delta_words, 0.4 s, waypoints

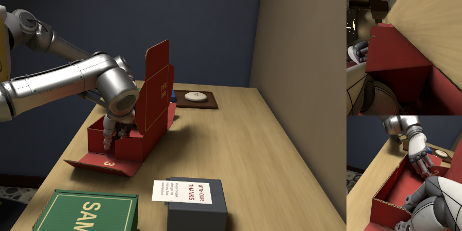R -148 440 932, -26 96 7, 27 0 96, 0, tips 17 42 134, 27 54 135, 7 57 135, -11 46 60. L -55 448 1127, 77 60 -22, 27 0 96, 0, tips 17 -41 134, 27 -56 136, 7 -53 135, -11 -46 60. Base. Camera 473, 2 35 94, 100 -6 0

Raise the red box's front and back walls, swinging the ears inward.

R down 1 tipaway 0t501528487i495486493m498483489r500499500 L left 1 down 8 near 1 tipaway 0 open 1t504469486i495515493m499512492r500500500 B500500500
